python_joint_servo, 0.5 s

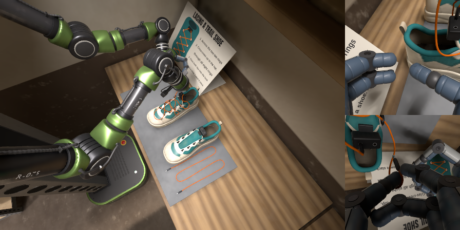R joints -24 11 102 -25 -89 -79, 586 -9 214, 35 43 -83, -36 88 31, 0, tips 0 -8 145, 12 6 145, -12 -21 97. L joints 3 27 56 51 -106 -14, 643 56 159, 38 -78 -49, -92 -25 -31, 15, tips 0 17 130, 12 -15 130, -12 -15 130. Torso joints 743. Base. Camera 356 -367 800, 19 36 -91, 88 -47 0
right.servo_j([-0.417, 0.184, 1.788, -0.430, -1.555, -1.373])
right.gripper.move(0.000)
right.move_thumb(0.000, -0.008, 0.145)
right.move_index(0.012, 0.006, 0.145)
right.move_middle(-0.012, -0.021, 0.097)
left.servo_j([0.050, 0.476, 0.980, 0.882, -1.844, -0.251])
left.gripper.move(0.015)
left.move_thumb(0.000, 0.017, 0.130)
left.move_index(0.012, -0.015, 0.130)
left.move_middle(-0.012, -0.015, 0.130)
torso.move(0.743)
base.move(0.000, 0.000, 0.000)

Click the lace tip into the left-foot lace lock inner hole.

right.servo_j([-0.378, 0.161, 1.758, -0.421, -1.487, -1.390])
right.move_index(0.012, 0.004, 0.144)
right.move_middle(-0.012, -0.022, 0.097)
left.servo_j([0.053, 0.595, 0.751, 0.905, -1.881, -0.277])
left.move_middle(-0.012, -0.015, 0.131)
